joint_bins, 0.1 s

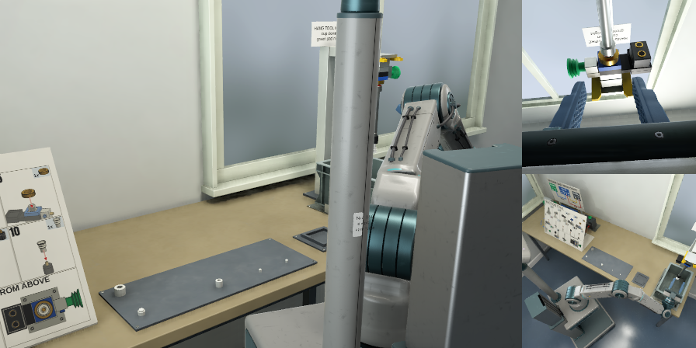R joints 41 58 -14 71 136 100 -127, 661 -410 345, 80 32 51, -36 93 -1, 50. Torso joints 499. Base. Camera -665 463 610, 91 -30 -29, -31 -95 1

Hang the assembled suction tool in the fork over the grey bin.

done
